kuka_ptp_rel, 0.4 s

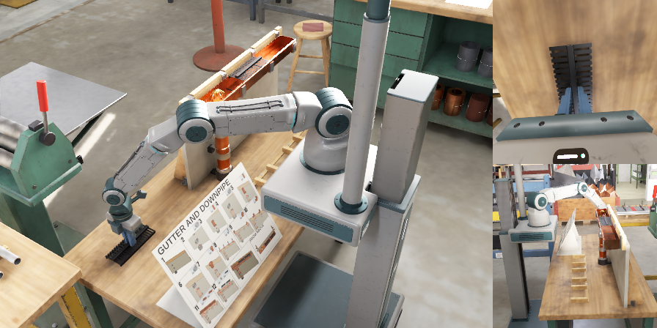R joints -41 80 -7 58 11 42 123, 567 394 25, 0 0 -100, -100 2 0, 11. Torso joints 605. Base. Camera -349 1075 1211, 42 -65 -64, -85 -52 -4

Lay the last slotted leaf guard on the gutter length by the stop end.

PTP_REL {A1 -0.13, A2 -2.04, A3 -0.10, A4 1.79, A5 0.01, A6 0.27, A7 -0.13}
GRIP(0.0)
